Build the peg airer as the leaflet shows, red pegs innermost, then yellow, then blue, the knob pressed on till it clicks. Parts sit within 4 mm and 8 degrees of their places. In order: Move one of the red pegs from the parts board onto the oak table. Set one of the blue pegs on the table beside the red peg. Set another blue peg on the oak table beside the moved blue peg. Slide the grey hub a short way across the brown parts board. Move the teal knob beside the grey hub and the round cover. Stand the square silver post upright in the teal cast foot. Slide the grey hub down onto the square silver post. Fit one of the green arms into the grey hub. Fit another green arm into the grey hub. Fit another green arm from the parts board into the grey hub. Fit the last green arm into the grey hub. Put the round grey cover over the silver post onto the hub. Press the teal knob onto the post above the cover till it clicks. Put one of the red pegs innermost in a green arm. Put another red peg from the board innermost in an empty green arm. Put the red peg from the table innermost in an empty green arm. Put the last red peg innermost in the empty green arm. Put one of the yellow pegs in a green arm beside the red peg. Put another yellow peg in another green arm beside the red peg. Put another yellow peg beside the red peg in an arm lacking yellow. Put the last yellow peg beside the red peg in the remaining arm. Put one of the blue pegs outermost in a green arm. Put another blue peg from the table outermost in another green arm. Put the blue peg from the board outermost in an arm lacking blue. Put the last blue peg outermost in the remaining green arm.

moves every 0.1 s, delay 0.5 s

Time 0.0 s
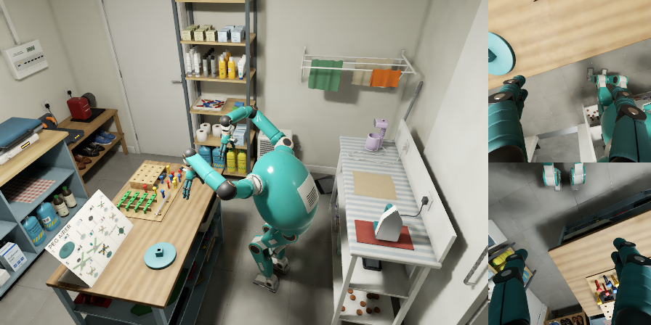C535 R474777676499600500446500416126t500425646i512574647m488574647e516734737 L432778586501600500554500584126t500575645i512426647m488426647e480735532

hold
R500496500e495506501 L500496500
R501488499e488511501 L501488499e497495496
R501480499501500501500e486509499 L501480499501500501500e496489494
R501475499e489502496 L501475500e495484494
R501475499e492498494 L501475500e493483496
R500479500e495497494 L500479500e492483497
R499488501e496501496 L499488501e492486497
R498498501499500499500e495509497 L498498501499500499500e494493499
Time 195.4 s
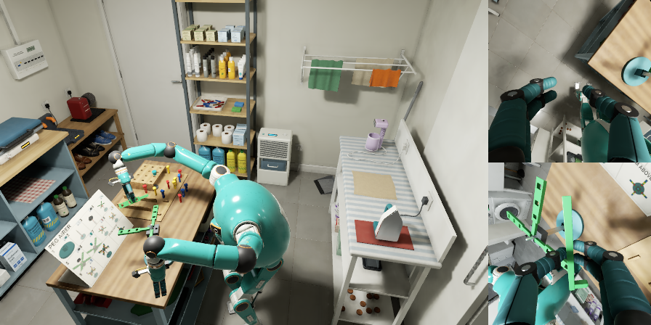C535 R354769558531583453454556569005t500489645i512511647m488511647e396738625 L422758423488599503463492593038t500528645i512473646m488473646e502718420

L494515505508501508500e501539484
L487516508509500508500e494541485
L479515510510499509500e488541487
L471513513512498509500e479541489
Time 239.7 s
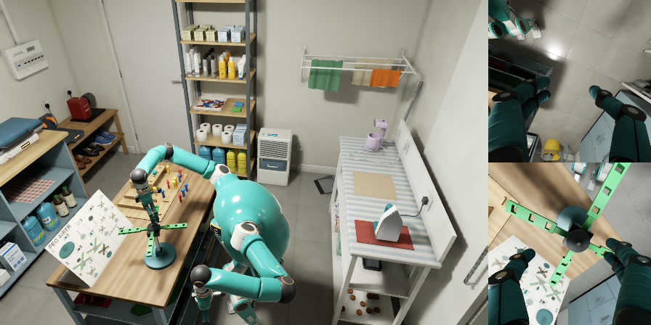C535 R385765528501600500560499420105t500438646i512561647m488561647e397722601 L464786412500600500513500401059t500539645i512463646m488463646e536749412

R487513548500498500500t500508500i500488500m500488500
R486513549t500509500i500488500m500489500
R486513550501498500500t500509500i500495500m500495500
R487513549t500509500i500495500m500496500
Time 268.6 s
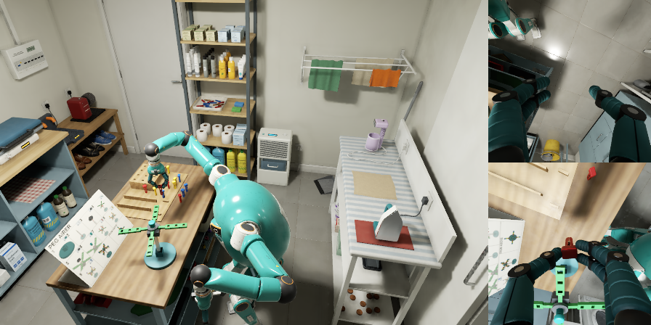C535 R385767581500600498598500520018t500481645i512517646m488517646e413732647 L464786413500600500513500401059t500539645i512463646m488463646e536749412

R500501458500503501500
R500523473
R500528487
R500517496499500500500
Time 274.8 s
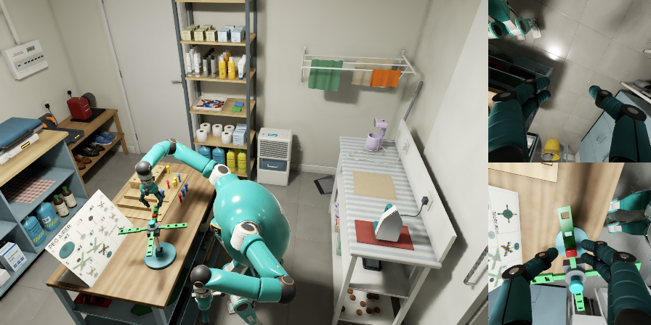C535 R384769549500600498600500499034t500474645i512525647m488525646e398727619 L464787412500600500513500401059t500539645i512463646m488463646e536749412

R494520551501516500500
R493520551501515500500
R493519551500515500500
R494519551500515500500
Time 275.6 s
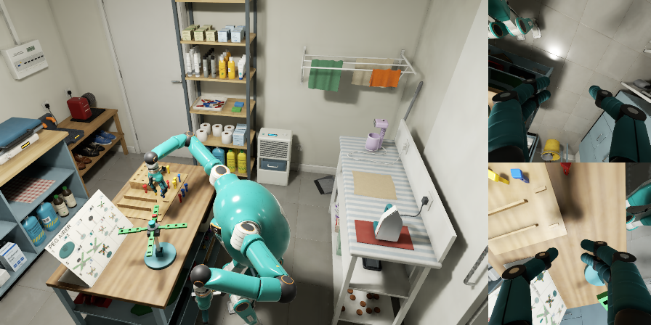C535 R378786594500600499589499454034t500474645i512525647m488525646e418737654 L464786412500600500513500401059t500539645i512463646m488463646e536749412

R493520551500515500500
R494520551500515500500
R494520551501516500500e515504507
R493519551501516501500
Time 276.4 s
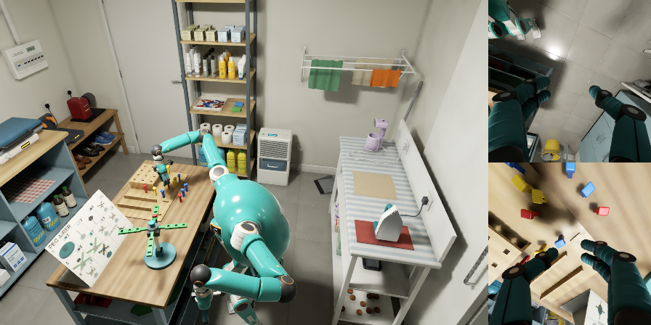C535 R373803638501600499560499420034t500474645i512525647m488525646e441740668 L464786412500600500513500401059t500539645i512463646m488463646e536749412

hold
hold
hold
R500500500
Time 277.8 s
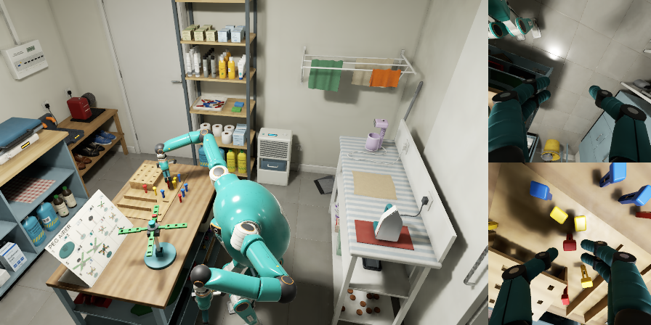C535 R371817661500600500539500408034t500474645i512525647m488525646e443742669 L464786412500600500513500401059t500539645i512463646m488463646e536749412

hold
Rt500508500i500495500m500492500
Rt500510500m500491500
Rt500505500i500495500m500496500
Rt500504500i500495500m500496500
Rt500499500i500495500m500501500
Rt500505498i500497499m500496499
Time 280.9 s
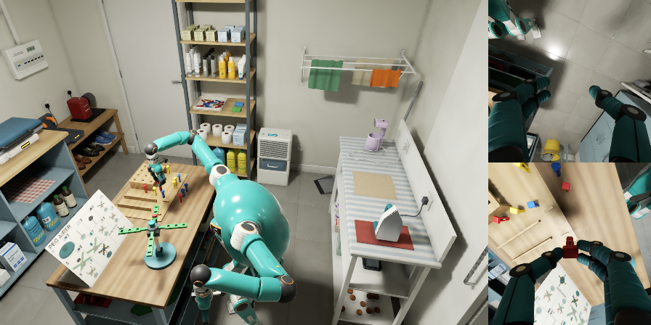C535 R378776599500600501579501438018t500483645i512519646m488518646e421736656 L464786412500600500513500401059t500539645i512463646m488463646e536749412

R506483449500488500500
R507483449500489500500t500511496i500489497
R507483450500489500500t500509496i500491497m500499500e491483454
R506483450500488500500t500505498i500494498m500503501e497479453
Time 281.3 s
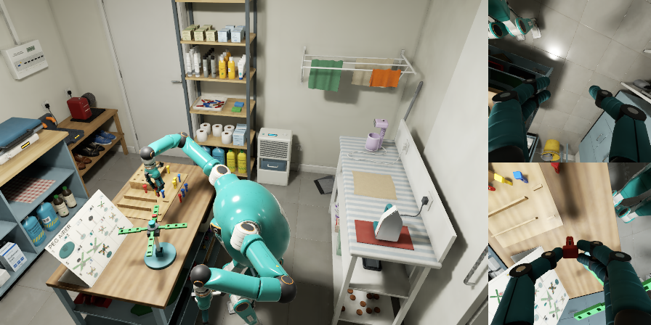C535 R380768578500600502588501452018t500483645i512519646m488518646e409732642 L464786412500600500513500401059t500539645i512463646m488463646e536749412

R506483450500488500500e502478453
R507483450500488500500t500503499e505479451
R506483450500489500500i500491497e506485450
R506483449500489500500e508489448
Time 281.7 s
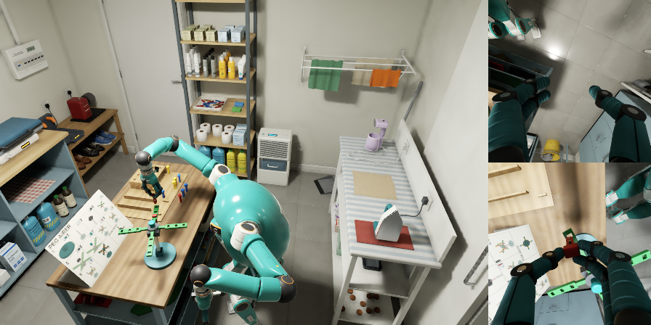C535 R383761556500600502595501468013t500485645i512519646m488512645e400726623 L464786412500600500513500401059t500539645i512463646m488463646e536748412

R506485450500488500500e513489448
R507487449499488500500t500505498i500491497e517490447
R506501455499490500500t500506498i500490497m500499500
R505522465500492501500t500507497
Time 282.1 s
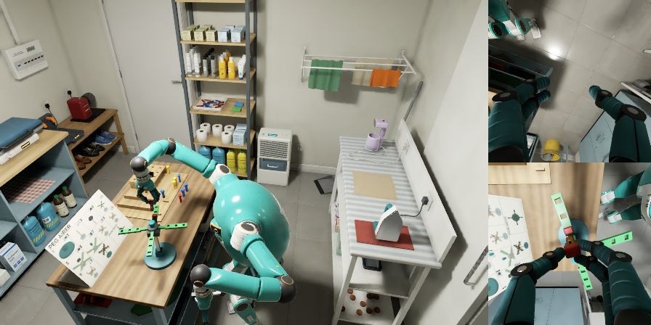C535 R385753534500600503599500486015t500485645i512520647m488513645e400717602 L464786412500600500513500401059t500539645i512463646m488463646e536749412

R502539479500495501500
R501546492t500504499i500492498m500502501
R500537499i500491498
R500518501499500500500
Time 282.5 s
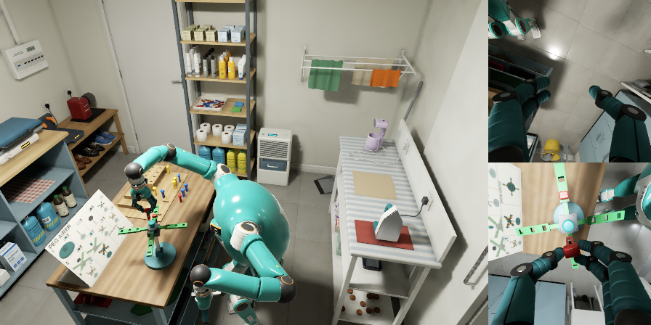C535 R388747512500600503600500503015t500485645i512520646m488514645e405712579 L464786412500600500513500401059t500539645i512463646m488463646e536749411

Ri500492498
Ri500495498
Rt500503499
Rm500502501
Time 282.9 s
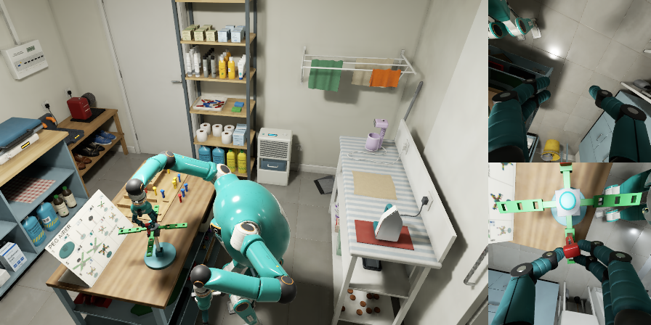C535 R389761501499600503599500511015t500485645i512520646m488513645e403718571 L464786412500600500513500401059t500539645i512463646m488463646e536749412

Ri500493498
hold
Rm500501500
Ri500494498
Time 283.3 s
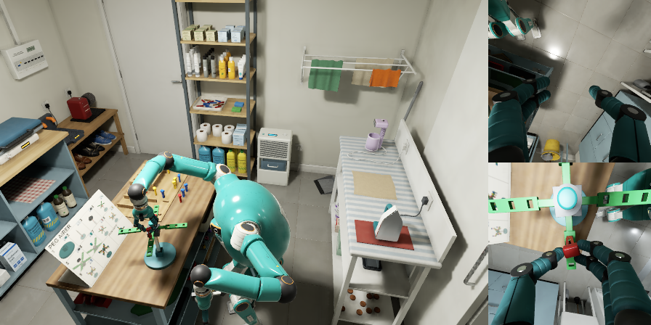C535 R389765502499600503599500512016t500484645i512519647m488514646e402720573 L464786412500600500513500401059t500539645i512463646m488463646e536749412

Rt500502499
R499500499500503499500
R499501498500509498500t500503499
R498502498500513497500t500504499
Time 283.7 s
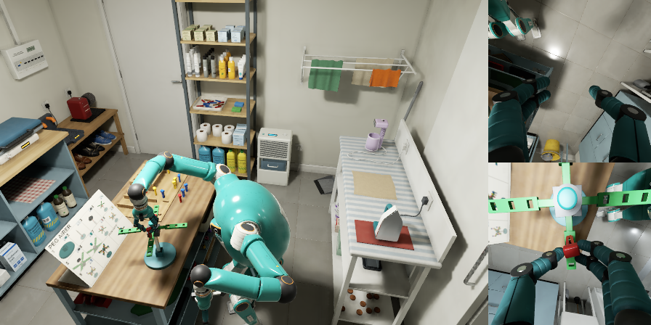C535 R389765502499600503599500511016t500484645i512520647m488515647e402720573 L464786412500600500513500401059t500539645i512463646m488463646e536749412

R498501498499513497500t500505498i500494498m500499499
R498500499499510498500i500493498
R499500500500505499500
Rm500499500
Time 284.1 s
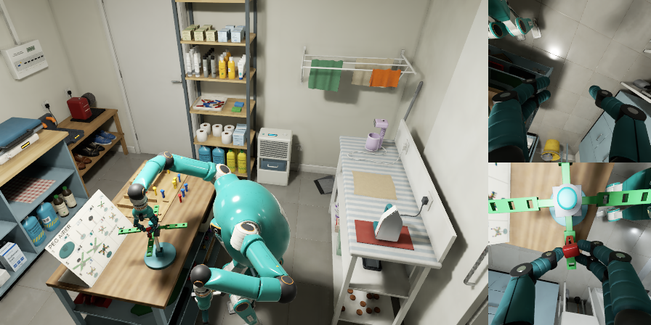C535 R389765502500600502600500510017t500483645i512519646m488515646e402720572 L464786412500600500513500401059t500539645i512463646m488463646e536749412

Rt500506498i500492498
hold
hold
hold
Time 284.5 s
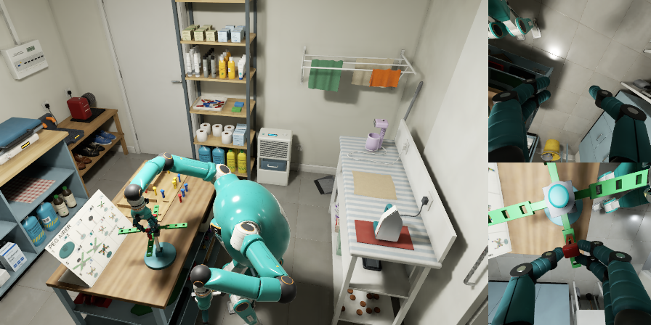C535 R388765501504600501600496492016t500484645i512519646m488515646e402720572 L464786412500600500513500401059t500539645i512463646m488463646e536749412

hold
R501500500501500501500
R501501500502500501500t500505499i500493498
R501503499502500501500
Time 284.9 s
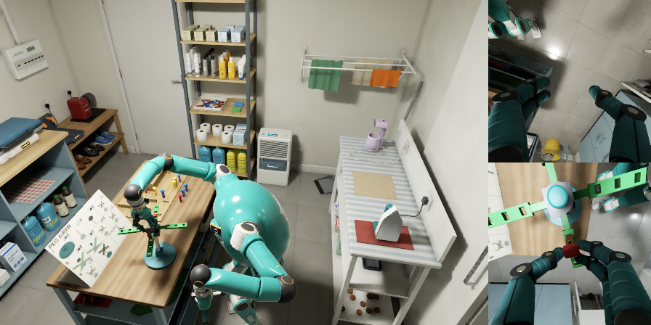C535 R388766501505600502600495491016t500484645i512519646m488515646e402721571 L464786412500600500513500401059t500539645i512463646m488463646e536749412

R500505500
R500506500t500504498m500500501
R500506500i500495498
R500505500i500495499
Rt500503499
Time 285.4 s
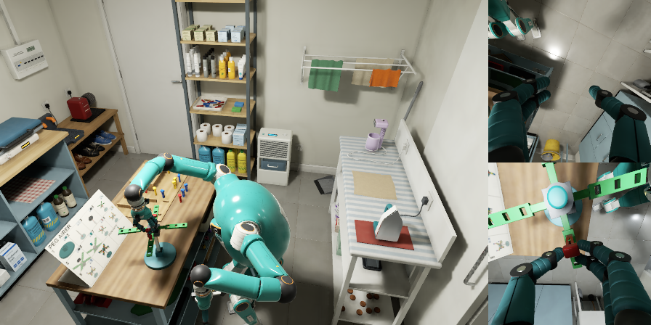C535 R388766501504600503600496491016t500484645i512519646m488515646e402720571 L464786412500600500513500401059t500539645i512463646m488463646e536749412

R500501500i500494498m500500499
hold
hold
hold
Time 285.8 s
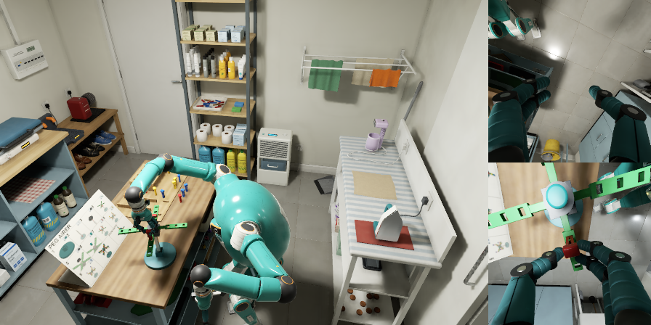C535 R388768501503600504600497491016t500484645i512519646m488515647e402721571 L464786412500600500513500401059t500539645i512463646m488463646e536749412

Rt500505498i500494498
Ri500493498
Rm500499500
hold
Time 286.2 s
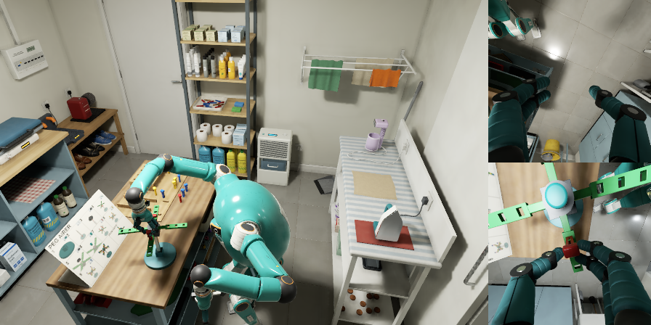C535 R389769501503600504600497491016t500483645i512519646m488515646e401721571 L464786412500600500513500401059t500539645i512463646m488463646e536749412

R500501500
R500506500
R500513501
R500516501
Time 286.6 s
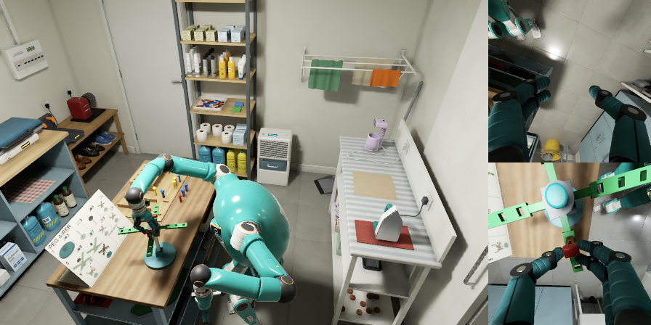C535 R388769501503600504600497491016t500484645i512519646m488515646e401721571 L464786412500600500513500401059t500539645i512463646m488463646e536749412

R500516501
R500515501
R500514501
R500511500
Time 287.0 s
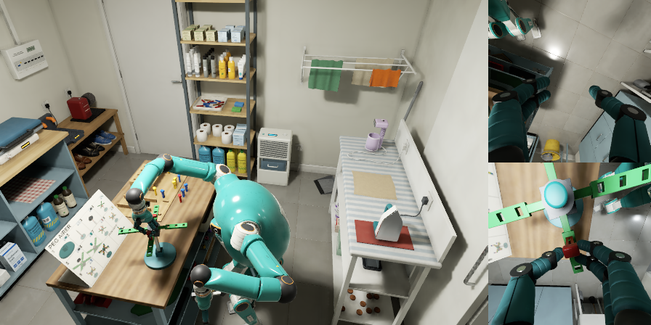C535 R389770501503600504600497491016t500484645i512519646m488515646e401722571 L464786412500600500513500401059t500539645i512463646m488463646e536749412

R500508500
R500505500
hold
hold
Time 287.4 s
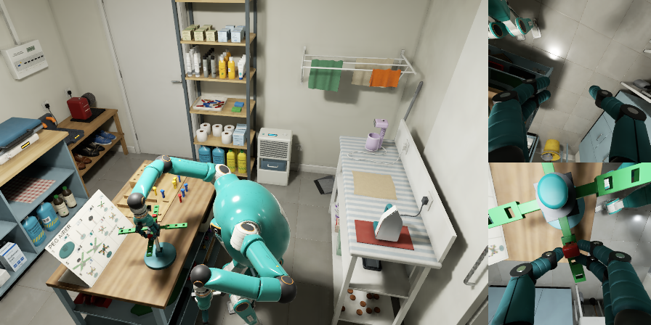C535 R388777501503600504600497491016t500484645i512519646m488515646e399724572 L464786412500600500513500401059t500539645i512463646m488463646e536749412

hold
R500500500t500502499i500496499
Rt500501500i500499500
Rt500499500i500502500m500502500
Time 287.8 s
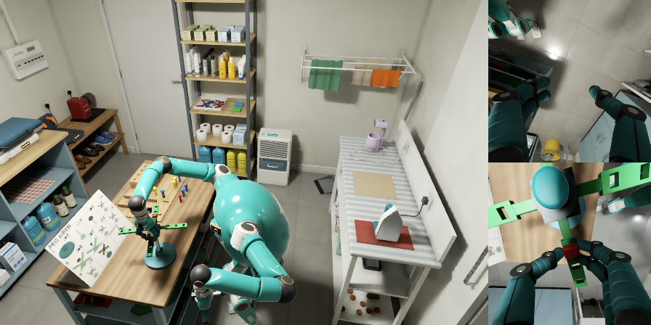C535 R388780501503600504600497491016t500484645i512519646m488515646e398726572 L464786412500600500513500401059t500539645i512463646m488463646e536749412

Rt500497500i500503500m500503500
Rt500496500i500504500m500505500
Rt500492500i500506500m500509500
Ri500504500m500510500
Ri500501500m500510501
Rm500504501
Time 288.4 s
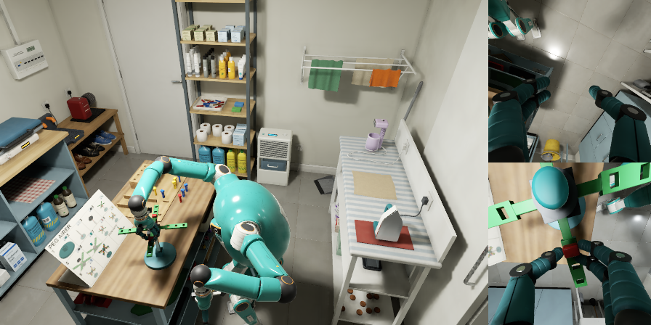C535 R388780501503600504600497491018t500483645i512521647m488515646e398726572 L464786412500600500513500401059t500539645i512463646m488463646e536749412

Rm500500501
Rm500498500
hold
hold
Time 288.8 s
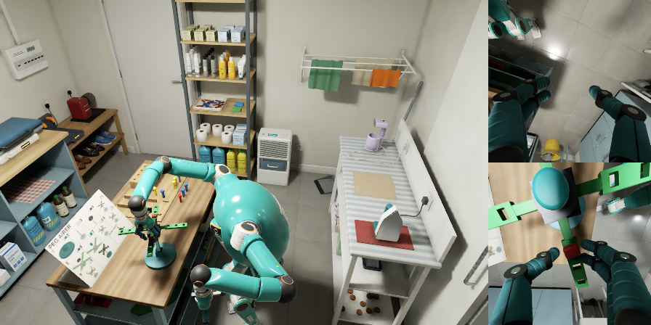C535 R388780501503600504600497491032t500475645i512526647m488524646e398726572 L464786412500600500513500401059t500539645i512463646m488463646e536749412

R500499500
R500487500
R500466500
R500451500
R500446500
R500446500
R500446500500499500500
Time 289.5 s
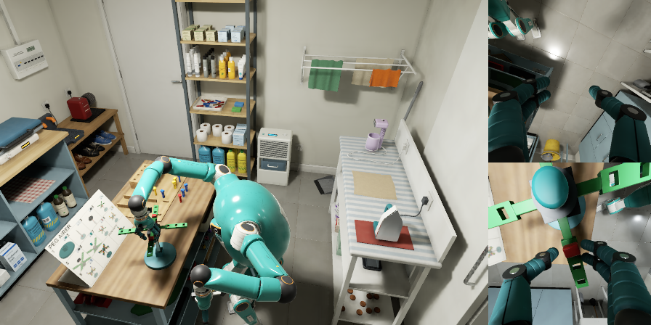C535 R388780501503600504600497491034t500474645i512525647m488525647e398726572 L464786412500600500513500401059t500539645i512463646m488463646e536749412

R500455510500495500500
R502471526500487500500
R501491539500481500500
R501512545500477500500e484501553
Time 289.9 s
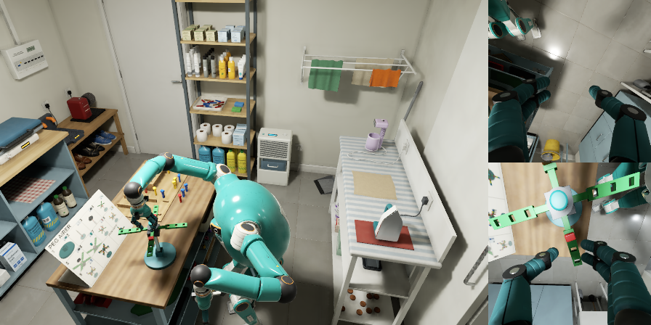C535 R388759501503600504600497491034t500474645i512525647m488525647e403719570 L464786412500600500513500401059t500539645i512463646m488463646e536749412

R501525547499476499500e483507557
R502528546500477499500e485513555
R503528546500477499500e488516551
R503527545500477499500
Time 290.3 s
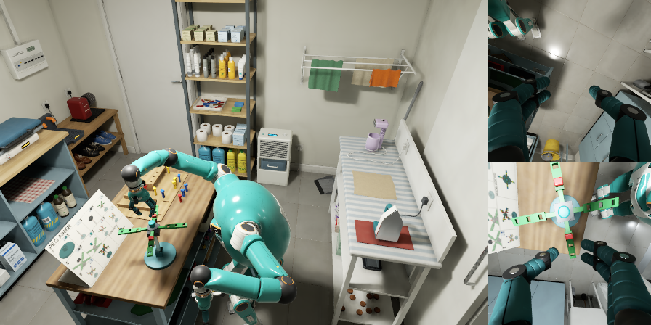C535 R389743508503600504600497504034t500474645i512525647m488525647e408713570 L464786412500600500513500401059t500539645i512463646m488463646e536749411

R502528546500477499500
R502528546499477499500
R502528545499477499500
R502527545500477499500
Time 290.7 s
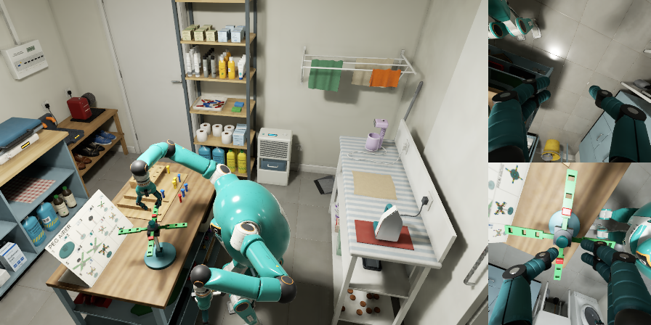C535 R390753528501600504592498538034t500474645i512525647m488525647e401715594 L464786412500600500513500401059t500539645i512463646m488463646e536749412

R502527546500477499500
R502528546500477499500e517516546
R503528546500477499500
R503528546499477499500
